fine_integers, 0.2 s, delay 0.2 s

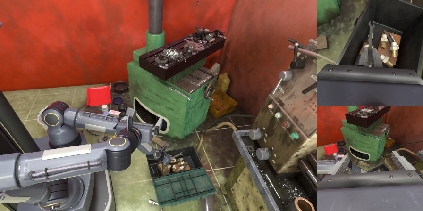R 430 -149 815, 54 77 -35, 84 -54 9, 110. L 678 70 115, 68 14 -72, 21 -98 0, 10. Camera 306 -620 1320, 26 70 -67, 94 -33 3
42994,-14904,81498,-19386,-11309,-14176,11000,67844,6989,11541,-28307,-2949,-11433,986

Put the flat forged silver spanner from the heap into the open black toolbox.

42999,-14899,81460,-19386,-11322,-14185,11000,67733,7104,10499,-28198,-3007,-11361,532
